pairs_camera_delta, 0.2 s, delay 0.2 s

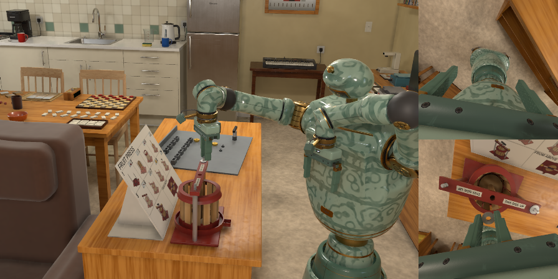R -11 52 1462, -2 93 36, -39 -34 86, 22. L 353 131 1404, -1 94 35, -52 -30 80, 110. Base. Camera 832, 2 -94 -35

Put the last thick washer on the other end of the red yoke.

R: position x=-16 y=+46 z=-77 rotation rx=-0.5 ry=-0.8 rz=+0.6 grip=-22 | L: position x=+0 y=+0 z=+0 rotation rx=+0.1 ry=+0.0 rz=+0.0 | base forward=+0 left=+0 turn_left=+0.0
